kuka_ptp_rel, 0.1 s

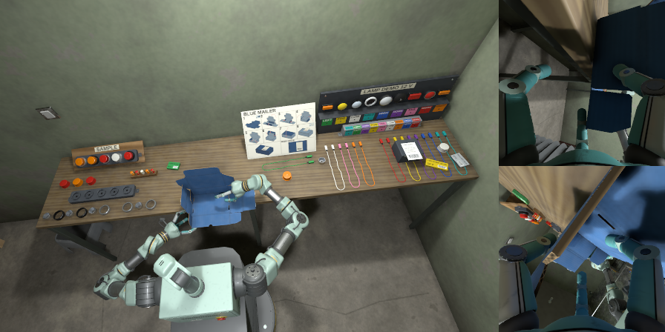R joints 62 42 -56 93 -83 69 11, 537 -68 904, 7 89 -45, -99 0 -14, 84, tips 0 -51 147, 41 24 147, -44 26 147. L joints 16 58 -37 135 -150 32 34, 443 131 840, 64 -72 -28, 47 7 88, 103, tips 0 60 146, 51 -30 147, -51 -29 147. Torso joints 246. Base. Camera -188 -295 2238, 55 4 -83, -9 -99 -10

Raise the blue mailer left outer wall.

R: PTP_REL {A1 -0.01, A2 0.03, A3 0.01, A4 0.07, A5 -0.01, A6 -0.03, A7 0.04}
R: GRIP(112.7)
L: PTP_REL {A1 0.90, A2 0.22, A3 0.56, A4 1.22, A5 0.09, A6 2.21, A7 0.56}
L: GRIP(82.9)
L: SET_thumb({thumb_x 0.0, thumb_y -7.6, thumb_z 0.0})
L: SET_index({index_x -9.6, index_y 5.6, index_z -0.5})
L: SET_middle({middle_x 9.7, middle_y 5.6, middle_z -0.5})
